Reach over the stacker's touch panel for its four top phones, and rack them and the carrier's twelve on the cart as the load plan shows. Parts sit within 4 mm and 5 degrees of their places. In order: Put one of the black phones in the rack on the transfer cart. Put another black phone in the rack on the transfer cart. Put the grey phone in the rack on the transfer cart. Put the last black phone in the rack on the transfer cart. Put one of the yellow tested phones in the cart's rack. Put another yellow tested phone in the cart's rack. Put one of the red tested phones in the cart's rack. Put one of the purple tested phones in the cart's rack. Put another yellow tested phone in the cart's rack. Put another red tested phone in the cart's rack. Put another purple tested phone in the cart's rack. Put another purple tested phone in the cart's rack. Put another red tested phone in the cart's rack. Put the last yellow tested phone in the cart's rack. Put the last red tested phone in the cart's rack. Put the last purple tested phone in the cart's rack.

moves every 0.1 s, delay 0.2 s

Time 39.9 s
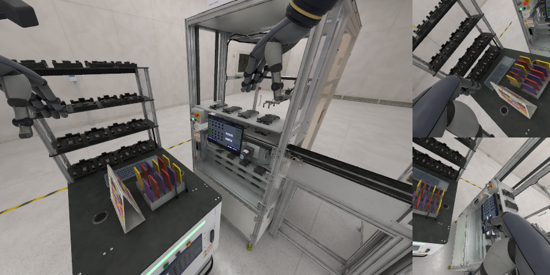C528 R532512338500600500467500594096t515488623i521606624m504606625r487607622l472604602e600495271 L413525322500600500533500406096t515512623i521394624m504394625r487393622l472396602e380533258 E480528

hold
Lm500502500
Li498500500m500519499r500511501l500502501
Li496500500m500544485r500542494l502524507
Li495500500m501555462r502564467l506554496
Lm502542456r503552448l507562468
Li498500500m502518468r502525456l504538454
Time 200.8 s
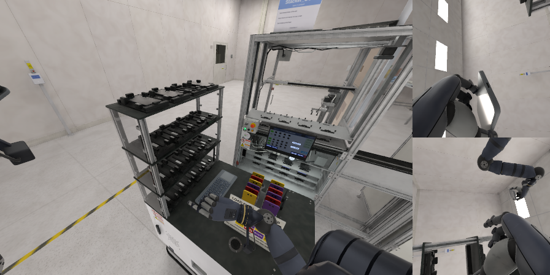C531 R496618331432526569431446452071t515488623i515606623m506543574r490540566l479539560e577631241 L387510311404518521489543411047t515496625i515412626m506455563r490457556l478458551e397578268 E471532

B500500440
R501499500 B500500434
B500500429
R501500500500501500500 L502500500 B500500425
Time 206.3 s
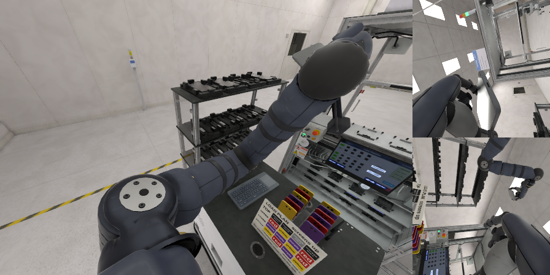C534 R601617240563526573448446566071t515488623i515606623m506543574r490540566l479539560e518630153 L574509352510522597409542500047t515496625i515412626m506455563r490457556l478458551e530577335 E557534

L502510553487488507500
L502509552487488507500
L503509552487489507500
L502509552487489507500
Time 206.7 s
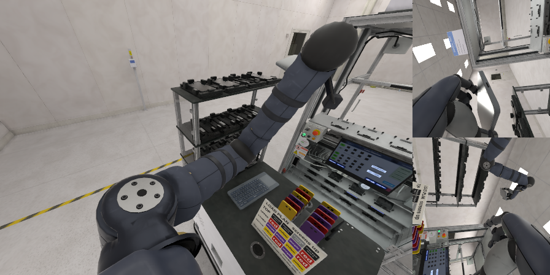C534 R601617240563526573448446566071t515488623i515606623m506543574r490540566l479539560e518630152 L574515373491540591407530478047t516496625i515412626m506455563r490457556l478458551e529573338 E557534

L502510553487488507500
L501510554488488507500
L497510553489490506500
L492510552491492505500
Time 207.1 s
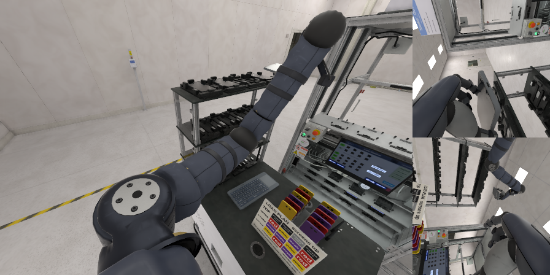C534 R601617240564526573448446566071t515488623i515606623m506543574r490540566l479539560e518630153 L575520396470555578411513457047t516496625i515412626m506455563r490457556l478458551e529563340 E557534

L485509549494495503500
L480508546497498502500
L476507543
L474507541501500500500
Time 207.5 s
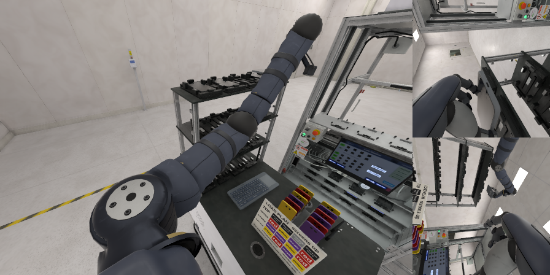C534 R601617240563526573448446566071t515488623i515606623m506543574r490540566l479539560e517630153 L570525417458562567415500447047t516495625i515412626m506455563r490457556l478458551e526551342 E557534

L475505538
L478503534
L481500529
L484499524
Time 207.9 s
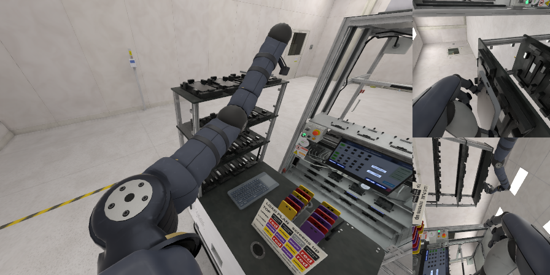C534 R601617240563526573448446566071t515488623i515606623m506543574r490540566l479539560e518630152 L560528434458561567416500446047t516495625i515412626m506455563r490457556l478458551e520548347 E557534

L490499514
hold
hold
hold
